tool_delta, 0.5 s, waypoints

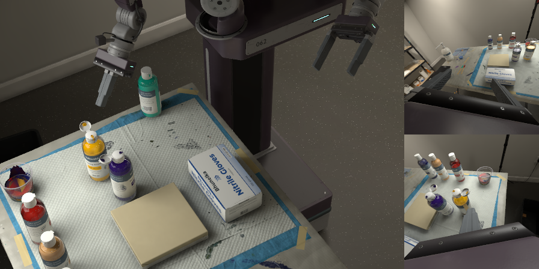R -349 1351 1381, -38 73 -57, -83 1 56, 0. L 289 1171 1298, -50 46 -74, -60 43 67, 110. Camera 2306, -3 74 68, 100 4 0

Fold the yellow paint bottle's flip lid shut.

R498503502498500500500 L499499500
